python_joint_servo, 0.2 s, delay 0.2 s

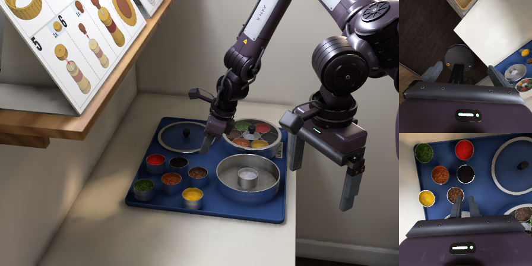R joints 2 119 -70 109 -7 -4 -42, 251 -616 106, 25 -22 -94, -65 -76 0, 17. L joints 156 -3 -123 105 -32 54 -152, 369 -72 397, 0 0 -100, 0 -100 0, 110. Torso joints 758. Base. Camera 880 387 908, -44 -72 -54, -86 52 1
right.servo_j([0.029, 2.070, -1.215, 1.906, -0.114, -0.073, -0.737])
right.gripper.move(0.017)
left.servo_j([2.720, -0.057, -2.146, 1.837, -0.564, 0.941, -2.653])
left.gripper.move(0.110)
torso.move(0.758)
base.move(0.000, 0.000, 0.000)

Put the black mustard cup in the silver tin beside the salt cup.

right.servo_j([0.025, 2.044, -1.190, 1.866, -0.135, -0.059, -0.740])
right.gripper.move(0.000)
